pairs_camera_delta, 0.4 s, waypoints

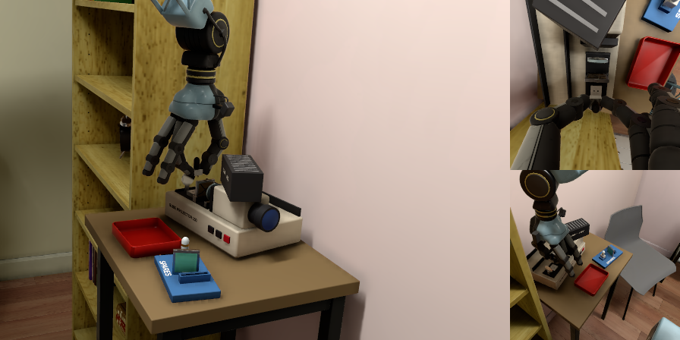R -123 -10 1179, -7 96 28, -78 12 -62, 15, tips 0 -19 175, 30 99 175, 0 19 178, -30 99 175. Camera 1261, 9 -96 -27

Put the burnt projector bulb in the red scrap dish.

position x=-69 y=+50 z=-72 rotation rx=+1.8 ry=+4.4 rz=+4.8 grip=-15 thumb thumb_x=+0 thumb_y=+23 thumb_z=-10 index index_x=+0 index_y=+0 index_z=+0 middle middle_x=+0 middle_y=-37 middle_z=-19 ring ring_x=+0 ring_y=+0 ring_z=+0
